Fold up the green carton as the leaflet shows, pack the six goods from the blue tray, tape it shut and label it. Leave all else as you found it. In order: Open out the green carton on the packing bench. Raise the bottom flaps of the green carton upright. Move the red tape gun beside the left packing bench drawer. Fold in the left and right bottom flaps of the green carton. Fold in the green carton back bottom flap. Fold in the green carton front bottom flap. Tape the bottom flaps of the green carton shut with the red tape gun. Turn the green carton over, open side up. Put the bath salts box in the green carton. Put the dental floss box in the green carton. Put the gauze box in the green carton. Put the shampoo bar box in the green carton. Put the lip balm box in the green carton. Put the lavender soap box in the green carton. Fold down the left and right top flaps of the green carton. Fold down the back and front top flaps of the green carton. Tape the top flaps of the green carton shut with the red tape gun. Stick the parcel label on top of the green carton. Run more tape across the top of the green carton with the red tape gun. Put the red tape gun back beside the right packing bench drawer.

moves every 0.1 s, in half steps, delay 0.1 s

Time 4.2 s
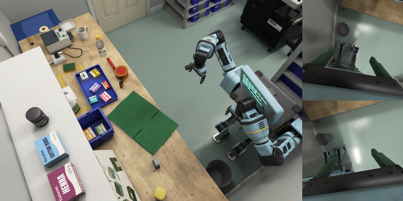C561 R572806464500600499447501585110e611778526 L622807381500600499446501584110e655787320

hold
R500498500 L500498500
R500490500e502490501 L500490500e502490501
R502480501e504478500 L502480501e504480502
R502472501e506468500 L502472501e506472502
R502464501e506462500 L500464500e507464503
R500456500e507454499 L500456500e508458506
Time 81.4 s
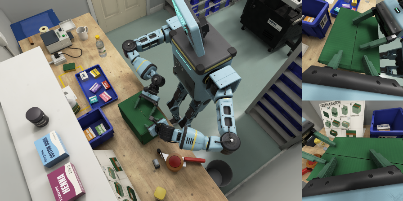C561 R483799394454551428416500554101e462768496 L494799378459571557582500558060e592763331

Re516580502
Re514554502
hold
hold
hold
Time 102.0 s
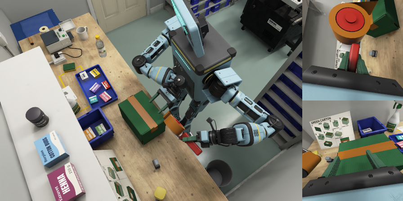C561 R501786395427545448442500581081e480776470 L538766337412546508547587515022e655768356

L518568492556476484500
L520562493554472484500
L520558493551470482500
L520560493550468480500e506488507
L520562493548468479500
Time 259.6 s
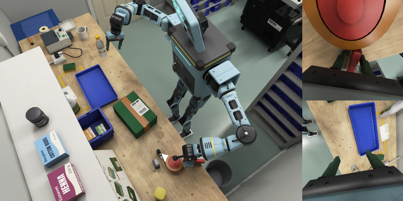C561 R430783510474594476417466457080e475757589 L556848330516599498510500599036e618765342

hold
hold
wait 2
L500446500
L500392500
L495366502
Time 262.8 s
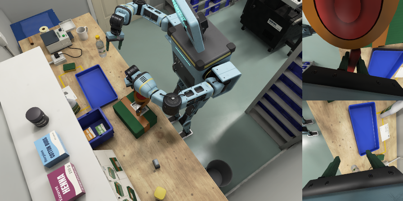C561 R430783510474594476417466457080e475757589 L466808450495599516406501466022e523751386

L455498555497472501500
L487498516497490501500
hold
hold
L499498497497500497500
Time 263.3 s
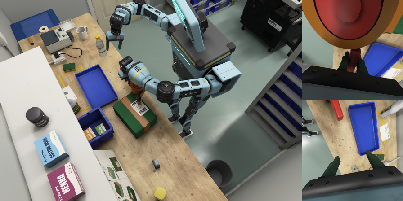C561 R430783510474594476417466457080e475757589 L456808463490599514416500446022e517751402

hold
B500499500
B500496500
B501492500
B501487500
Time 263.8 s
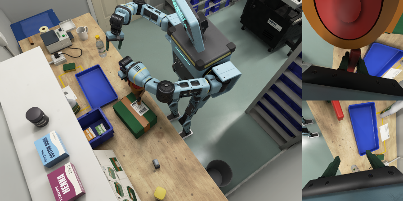C561 R430783510474594476417466457080e475757590 L455808463491599514416500446022e516751403

B502482500
B502479500
B502475500
B502472500
B503469500
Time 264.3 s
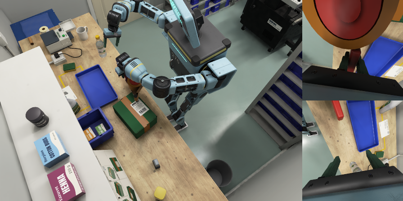C561 R425783518474594476417466457080e470757598 L450808472491599514416500446022e511751411

B503467500
L500498500 B503465500
B503464501
B504463501
B504463500
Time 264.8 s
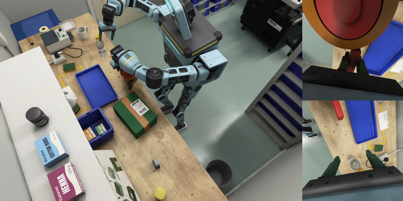C561 R415783534474594476417466456080e459757614 L440808487491599514416500445022e501751427

B503463500
B503464500
B503465500
B503467500
B503469500
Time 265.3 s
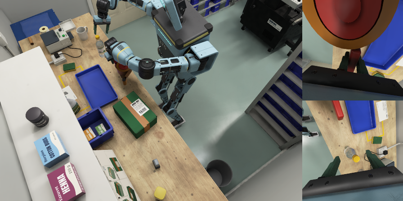C561 R404783551474594476417466456080e448757631 L429807504491599513416500445022e490751444

B503472500
B502475500
B502479500
B501483500
B501487500
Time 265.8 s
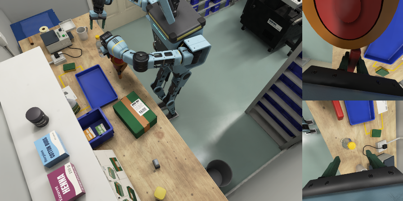C561 R395783564474594476417466456080e440757643 L421808517491599513416500445022e482751456

B501491500
hold
hold
hold
hold
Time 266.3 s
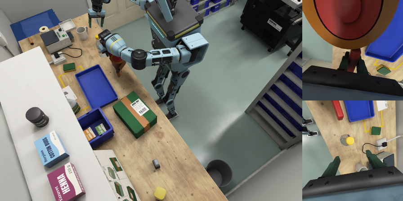C561 R393783567474594476417466456080e438757646 L418808520491599513416500445022e480751460

hold
L499506502
L502548501
L502596501497500497500
L502614501
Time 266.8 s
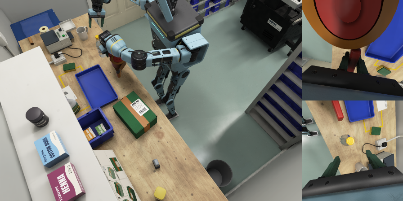C561 R393783567474594476417466456080e438756646 L419812520491599513416500446022e480753460

L500608500e499556508
L503604499e500552511
L504598500e503552514
L503570499e504538517
L501540498e504522512
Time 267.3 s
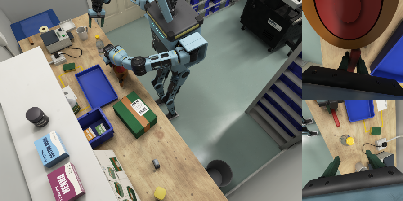C561 R393783567474594476417466456080e438757646 L419842521492599513416500446022e479770462

L500516500e502508505
L502510501500500500530e499502502
hold
hold
hold
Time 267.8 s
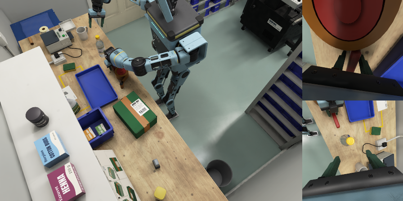C561 R393783567474594476417466456080e438757646 L419848520491599513416500446046e479773464

hold
hold
L500454500
L502412501
L509402499e500426480
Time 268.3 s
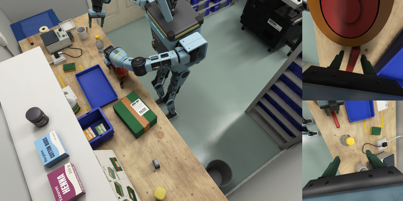C561 R393783567474594476417466456080e438757646 L419841520491599513416500446052e479771463

L518418499e501390492
L527422498e510360502
L541422495500500500500e524354506
L552420494e533366503
L558418492e542382498
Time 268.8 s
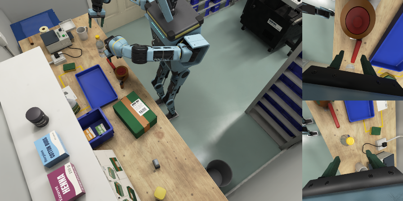C561 R393783567474594476417466456080e438756646 L426819519491599513416499446052e481740461

L560418490e548396494
L560412490e557402493
L553424492e551424491
L529456497e528462494
Le506494496
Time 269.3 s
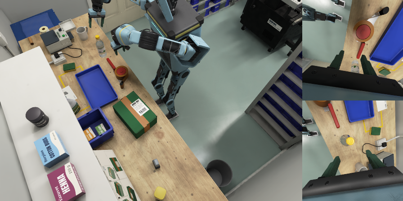C561 R394783567474594476417466456080e438756646 L441798517491599513416499445052e495712460

hold
hold
hold
hold
hold
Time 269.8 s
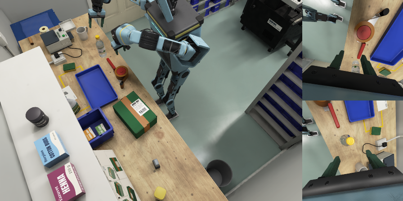C561 R393783567474594476417466456080e438756646 L442798517492599513416500445052e496711459

hold
hold
hold
hold
hold
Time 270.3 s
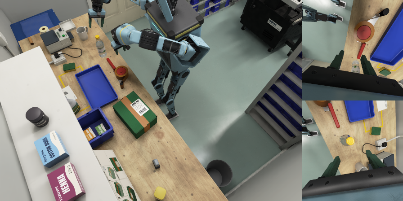C561 R393783567474594476417466456080e438756646 L442798517492599513416500445052e496711459

hold
hold
hold
hold
hold
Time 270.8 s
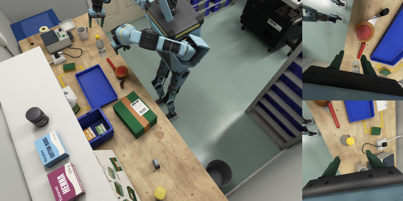C561 R393783567474594476417466456080e438756646 L442798517492599513416500445052e496711459

done
